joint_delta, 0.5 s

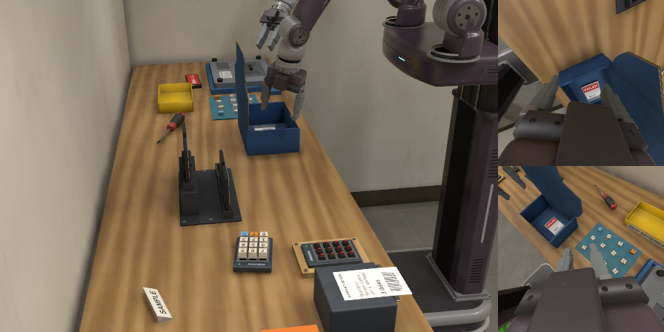R joints 35 28 31 91 -111 -53 38, 490 -283 1036, 47 59 -66, 78 -62 0, 34. L joints -3 27 39 80 21 27 44, 502 131 961, 13 -17 -98, 85 -49 20, 82. Torso joints 788. Base. Camera 715 1567 1496, -8 -90 -44, -100 10 -2

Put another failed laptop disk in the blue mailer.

L562470513537262397465497 B500500500
